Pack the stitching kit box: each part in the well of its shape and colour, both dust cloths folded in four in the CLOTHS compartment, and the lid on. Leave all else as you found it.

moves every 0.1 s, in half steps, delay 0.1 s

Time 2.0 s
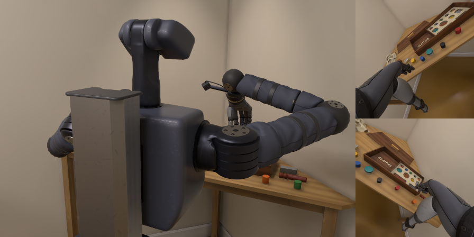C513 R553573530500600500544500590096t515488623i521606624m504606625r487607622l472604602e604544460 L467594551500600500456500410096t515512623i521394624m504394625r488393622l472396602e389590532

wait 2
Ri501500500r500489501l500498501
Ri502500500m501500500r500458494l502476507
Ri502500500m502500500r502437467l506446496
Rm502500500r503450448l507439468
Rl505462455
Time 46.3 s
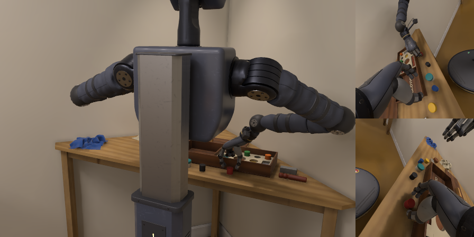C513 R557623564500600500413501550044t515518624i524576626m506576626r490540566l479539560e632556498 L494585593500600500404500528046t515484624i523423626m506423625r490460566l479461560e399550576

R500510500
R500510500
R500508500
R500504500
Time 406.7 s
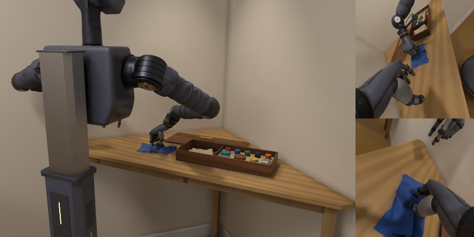C513 R473630642500600500406500533000t515541622i516555624m507545563r490543556l478541552e532561570 L414601645500600500400500493040t515491625i515416625m507457574r490460566l479461560e314542624

hold
Rt503520492
hold
R501506498
Rt503520491i504479490
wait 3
R501504498
R501502498
R501496498
R500490500
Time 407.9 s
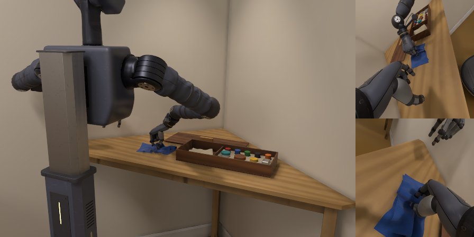C513 R473629642500600500406500533000t515541623i517555624m507545563r490543556l478542551e533561569 L414601645500600500400500493040t515491625i515416625m507457574r490460566l479461560e314543624

R502484501501502498500
R502482501
R500482500
R500480500
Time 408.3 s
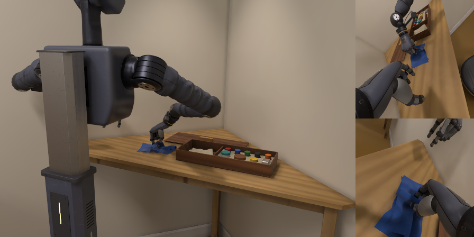C513 R473626642500600500406500534000t515541623i517555624m507545563r490543556l478542551e534559569 L414601645500600500400500493040t515491625i515416625m507457574r490460566l479461560e314542624

R502480501500502500500
R500482500
R500484500
R500486500
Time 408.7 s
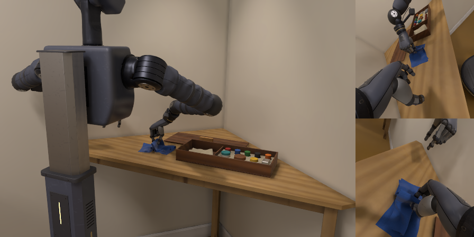C513 R473622642500600500406500535000t515541623i517555624m507545563r490543556l478542551e535558569 L414601645500600500400500493040t515491625i515416625m507457574r490460566l479461560e314542624

R500490500
R500494500
R500496500
hold
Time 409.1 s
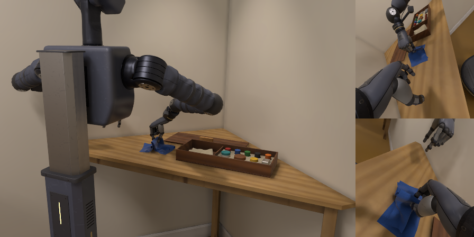C513 R474620642500600500406500535000t515541623i517555624m507545563r490543556l478542551e535557569 L414601645500600500400500493040t515491625i515416625m507457574r490460566l479461560e314542624

hold
hold
R500496500500502500500
R501492498
R503484500
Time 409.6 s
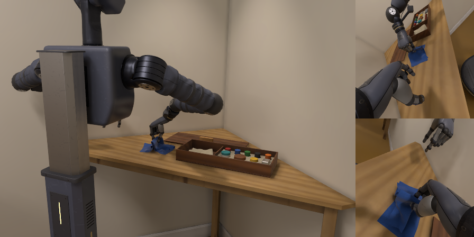C513 R474619642500600500407500536000t515541623i517555624m507545563r490543556l478542551e536556569 L414601645500600500400500493040t515491625i515416625m507457574r490460566l479461560e314542624

R503478500500502500500
R501472498
R501468498500502500500
R504468501500504500500
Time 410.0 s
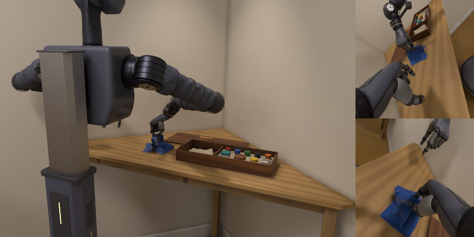C513 R474615642501600500407500537000t515541623i517555624m507545563r490543556l478542551e537555569 L414601645500600500400500493040t515491625i515416625m507457574r490460566l479461560e314542624

R506468499
R505468496499502502500e511480498
R505466496499504502500
R508468499
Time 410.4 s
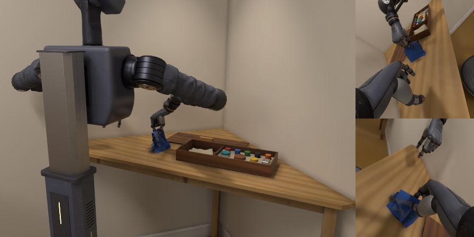C513 R475607641500600500408500539000t515541623i517555624m507545563r490543556l478542551e540550568 L414601645500600500400500493040t515491625i515416625m507457574r490460566l479461560e314543624

R510470497500502500500
R508472496500504500500
R508476496
R505482496500502500500
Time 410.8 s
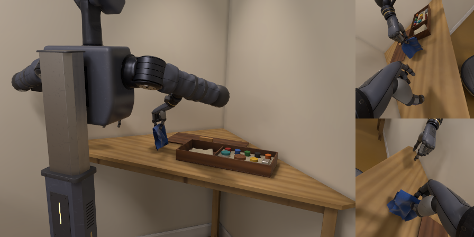C513 R477601641500600500409500542000t515541623i517555624m507545563r490543556l478542551e542547566 L414601645500600500400500493040t515491625i515416625m507457574r490460566l479461560e314543624

R503490500
R502496501
hold
hold
